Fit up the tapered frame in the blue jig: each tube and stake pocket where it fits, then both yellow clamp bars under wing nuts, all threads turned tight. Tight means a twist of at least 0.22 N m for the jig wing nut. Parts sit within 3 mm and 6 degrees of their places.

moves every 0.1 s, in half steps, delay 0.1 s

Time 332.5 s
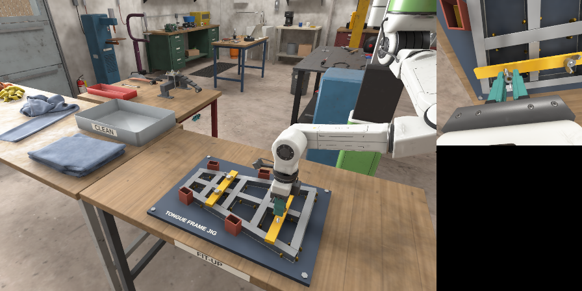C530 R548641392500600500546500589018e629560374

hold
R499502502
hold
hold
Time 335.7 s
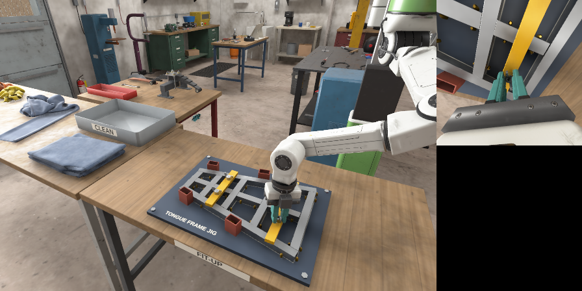C530 R547648391500600500600500504020e623553373

hold
hold
R501498502
R501492502
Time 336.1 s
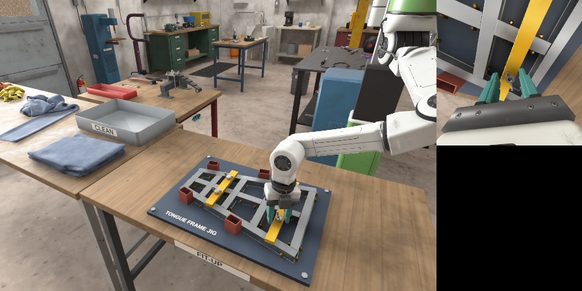C530 R547648391500600500600500504042e623554373

R500484500
R494482498
R489484495
R486490477500496500500
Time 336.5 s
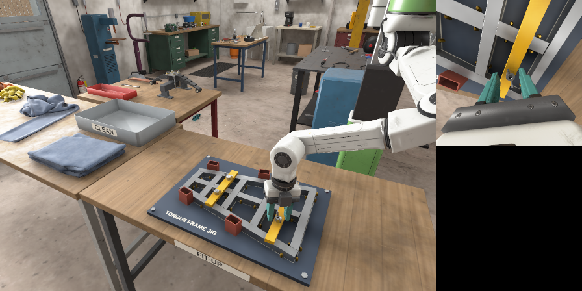C530 R547646391500600500600500504042e623552373

R483496460500494500500
R476500462502494501500
R467500478500494500500
R464500502500492500500
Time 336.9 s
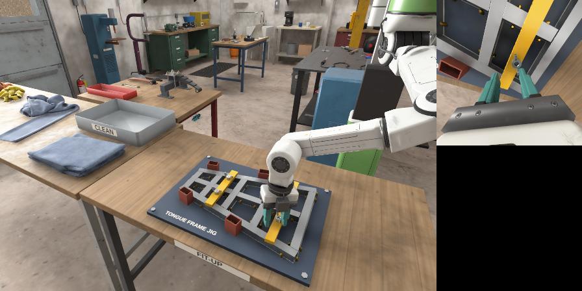C530 R543645385500600501600499508043e621551373

R463498520499492502500
R473498542499494502500
R486500554499494502500
R505500556500492500500
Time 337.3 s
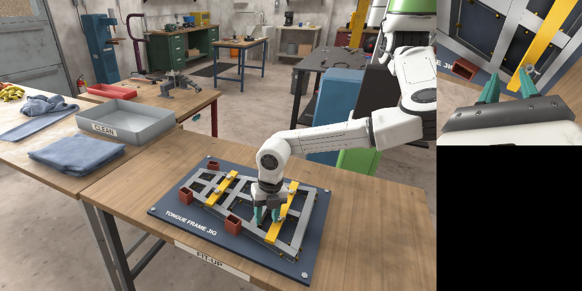C530 R536644389500600500599500512042e615552376

R521500544500492500500
R533500522500492500500
R537500502500494500500
R538500478500492500500
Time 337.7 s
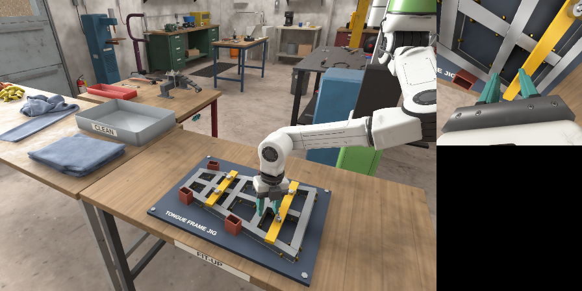C530 R539645396500600499599501517041e616553375

R533500458500492500500
R520500445501492498500
R503500438501494498500
R483500451500494500500
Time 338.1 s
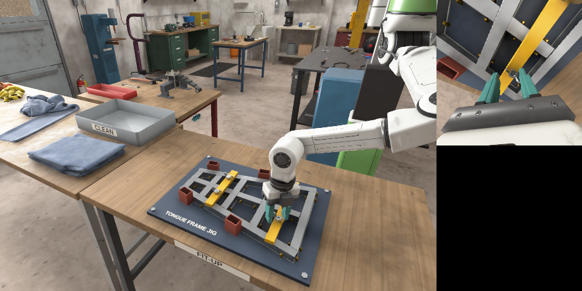C530 R545645388500600500597500523042e623552373

R472500469500494500500
R464498496500492500500
R460498515498492501500
R466498538498494501500
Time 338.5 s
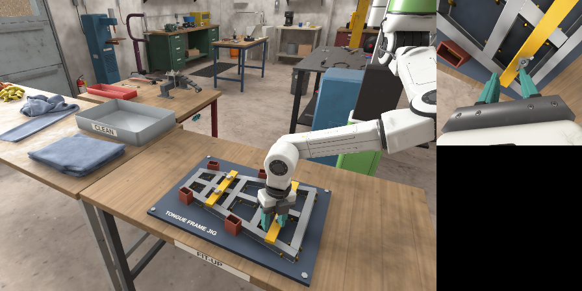C530 R540645384500600500596500528043e620552374

R477500550500494500500e478514512
R492500556502492501500
R511500549500492500500
R527500529499494502500
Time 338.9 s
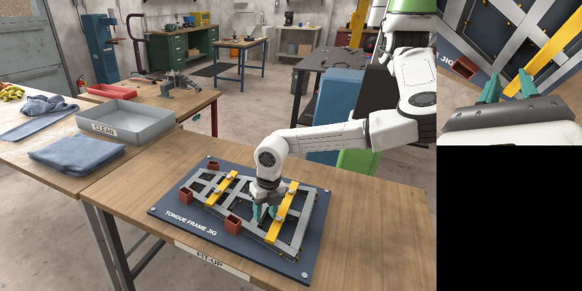C530 R537645393500600500595500532042e615554376

R538500507500494500500
R542500485502492501500
R539500466502492501500
R527500450500492500500
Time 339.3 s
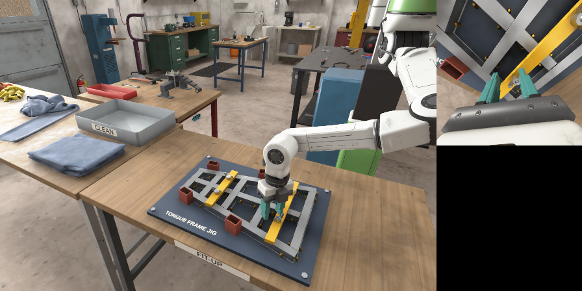C530 R543645393499600500593501537042e620554374

R513500441499492498500
R494500450499494498500
R479500465500494500500
R464498487500494500500
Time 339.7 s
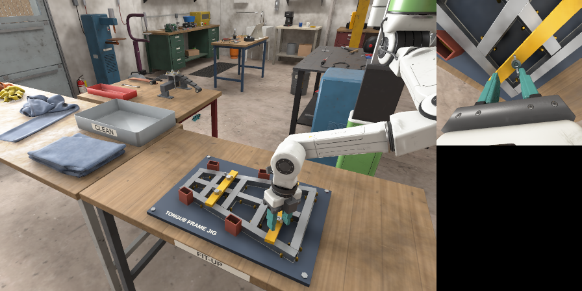C530 R545645383500600500591500541043e624553373

R458498509500492500500
R459500532499492502500
R468500545499492502500
R484498554499494502500
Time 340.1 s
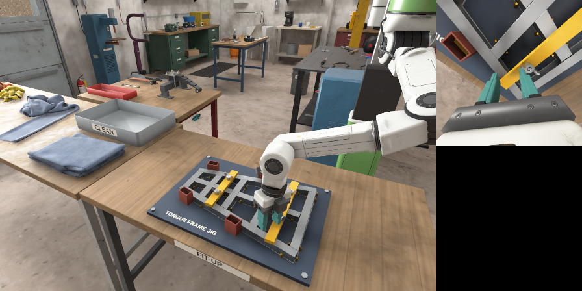C530 R538645385500600500589500546042e618554375

R502498551500494500500
R524500532500492500500
R535500514500492500500
R543502494502492501500
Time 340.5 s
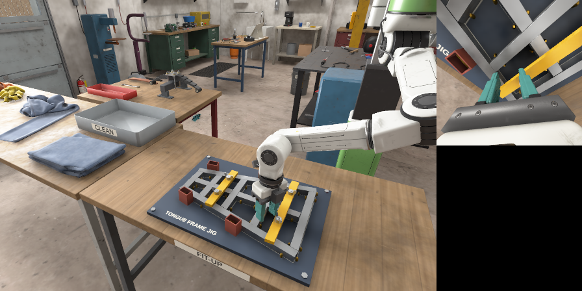C530 R539645394500600499586501551041e616555376

R543502473502492501500
R536500454501494498500
R524500445499494498500
R502500449500492500500
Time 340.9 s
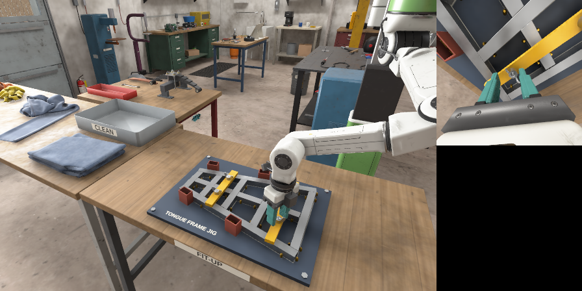C530 R547645388500600500584500555042e624555373

R484500462500492500500
R468498482500494500500
R456498500498494499500
R456498523500494500500
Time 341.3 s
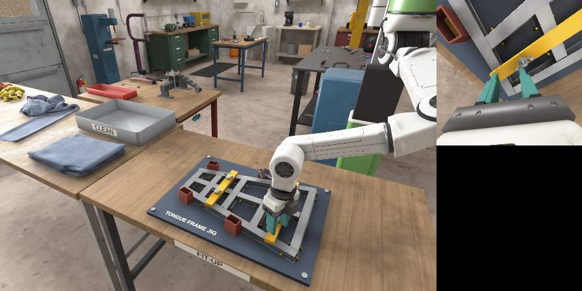C530 R543645382500600500581500559043e623554373

R461500541499494502500
R475500549499492502500
R494500550500492500500e494514507
R517500536500492500500
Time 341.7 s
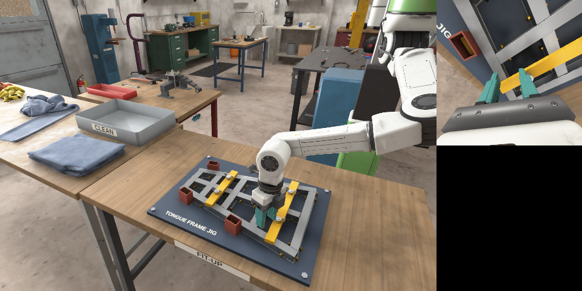C530 R537646389500600500578500563042e616556376

R534500520500494500500
R544500500500494500500
R548500485500494500500
R537504488
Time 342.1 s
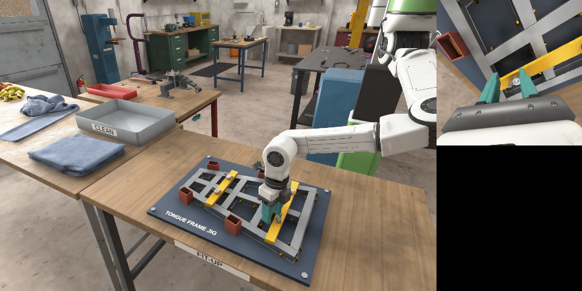C530 R543646392499600500575501566042e621557375

R524508497501498498500
R512516501
R504516501
R500510500500500500500
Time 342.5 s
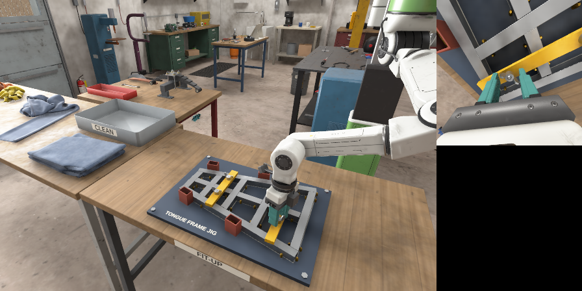C530 R547648391500600500574500567042e626558374

hold
R500500500
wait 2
R500500500500500500460
R500500500500500500460
R500498500500500500460
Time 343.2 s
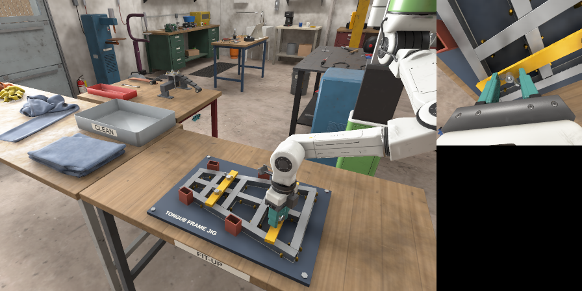C530 R547649391500600500574500567042e625558374

R500498500500500500460
hold
hold
hold
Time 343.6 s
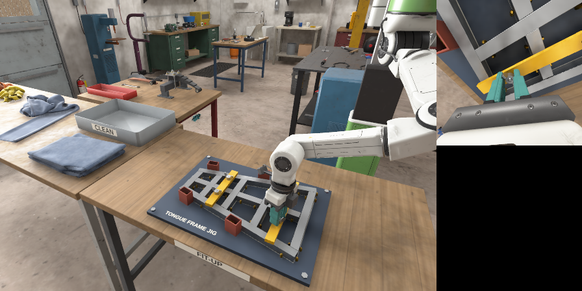C530 R547649391500600500573500568020e625559374

hold
R502500499498526499500
R502500499498566501500
R502500499498574501500
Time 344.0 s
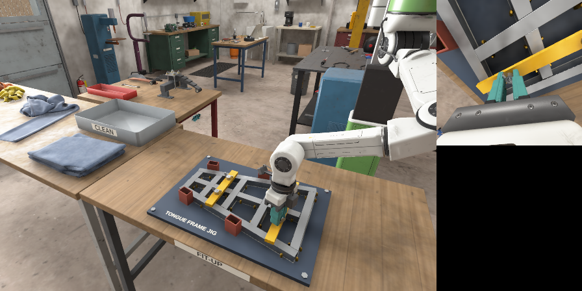C530 R547649391500600501574499568018e625558374

R501500498500546500500
R501498498500520500500
hold
hold
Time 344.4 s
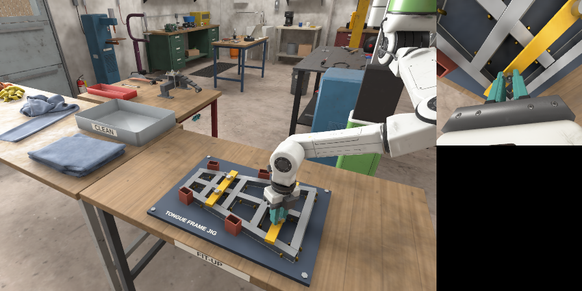C530 R547649391500600501592499538019e624555374

R501498498498506501523
hold
hold
hold
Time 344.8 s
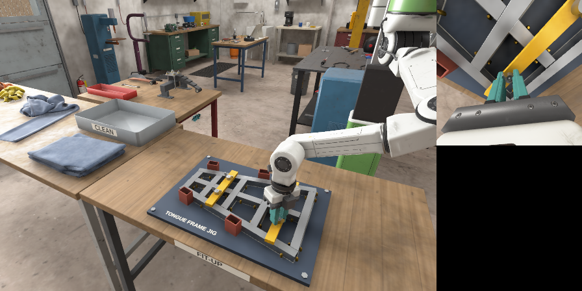C530 R547649391500600500593500537020e624555373

hold
hold
hold
hold
R500488500
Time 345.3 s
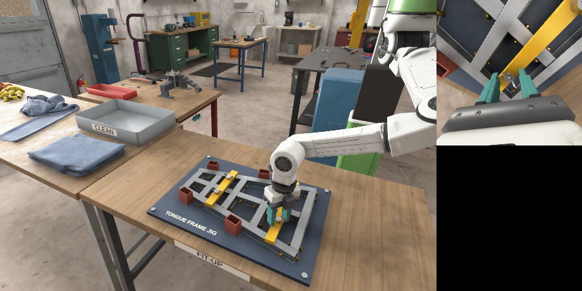C530 R547649391500600500594500535042e624555373

R500472500
R500444500
R502420501
R500400500
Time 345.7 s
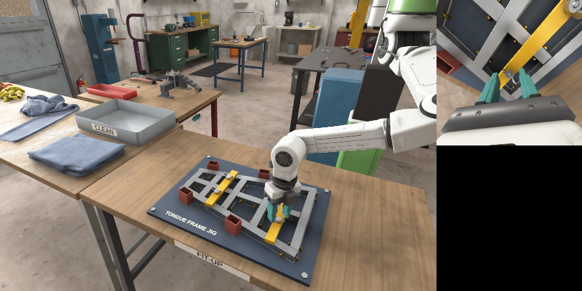C530 R547643391500600500594500535042e625551372

R499396502
R500406500
R502422501
R500446500
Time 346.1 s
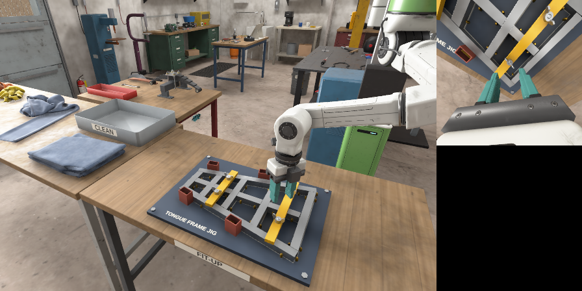C530 R547623391499600500594501535042e627538370

R500466500
R500484500
hold
hold
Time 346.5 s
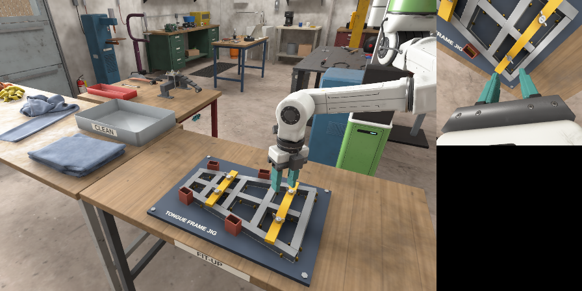C530 R547615391500600500594500535042e628533370

hold
R499500502
hold
hold
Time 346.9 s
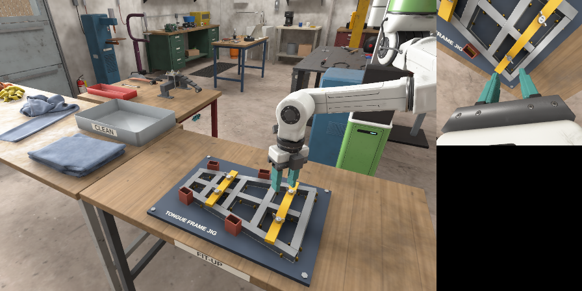C530 R547615391500600500594500535042e628533370

hold
hold
hold
hold
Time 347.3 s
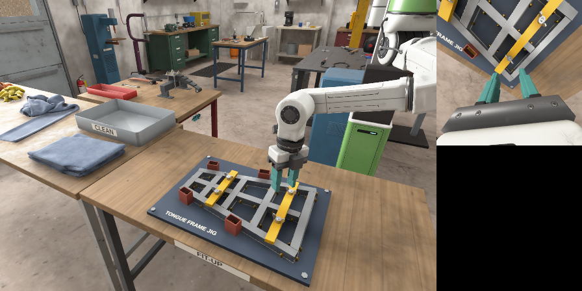C530 R547615391500600500594500535042e628533370

done
